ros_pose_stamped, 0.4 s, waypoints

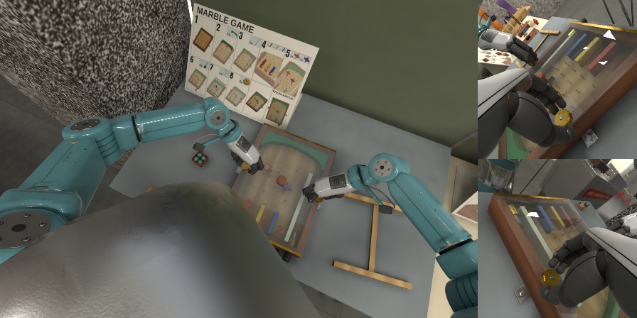R 416 -131 73, 0 -1 -100, -41 91 -1, 29, tips 15 24 124, 24 68 125, 6 69 125. L 419 110 72, 1 -1 -100, 11 99 -1, 29, tips 15 -24 125, 24 -69 125, 7 -69 125. Base. Camera 138 16 808, 37 15 -92, 41 -91 1
right_pose: {position: {x: 0.4158, y: -0.1314, z: 0.0730}, orientation: {x: 0.209, y: -0.978, z: 0.004, w: 0.001}}
right_gripper: {position: 0.0294}
right_thumb: {thumb_x: 0.0146, thumb_y: 0.0242, thumb_z: 0.1240}
right_index: {index_x: 0.0237, index_y: 0.0683, index_z: 0.1251}
right_middle: {middle_x: 0.0064, middle_y: 0.0688, middle_z: 0.1248}
left_pose: {position: {x: 0.4193, y: 0.1098, z: 0.0724}, orientation: {x: 0.053, y: 0.999, z: -0.004, w: 0.005}}
left_gripper: {position: 0.0294}
left_thumb: {thumb_x: 0.0154, thumb_y: -0.0245, thumb_z: 0.1246}
left_index: {index_x: 0.0238, index_y: -0.0691, index_z: 0.1254}
left_middle: {middle_x: 0.0066, middle_y: -0.0688, middle_z: 0.1248}
base: {forward: 0.0000, left: 0.0000, turn_left: 0.000}

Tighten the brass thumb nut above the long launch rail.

right_pose: {position: {x: 0.4154, y: -0.1312, z: 0.0720}, orientation: {x: 0.167, y: -0.986, z: 0.004, w: 0.002}}
right_gripper: {position: 0.0214}
right_thumb: {thumb_x: 0.0156, thumb_y: 0.0282, thumb_z: 0.1240}
right_index: {index_x: 0.0237, index_y: 0.0643, index_z: 0.1251}
right_middle: {middle_x: 0.0063, middle_y: 0.0648, middle_z: 0.1248}
left_pose: {position: {x: 0.4192, y: 0.1098, z: 0.0724}, orientation: {x: 0.053, y: 0.999, z: -0.004, w: 0.005}}
left_gripper: {position: 0.0297}
left_thumb: {thumb_x: 0.0155, thumb_y: -0.0242, thumb_z: 0.1246}
left_index: {index_x: 0.0238, index_y: -0.0692, index_z: 0.1254}
left_middle: {middle_x: 0.0066, middle_y: -0.0689, middle_z: 0.1248}
base: {forward: -0.0001, left: -0.0002, turn_left: 0.000}
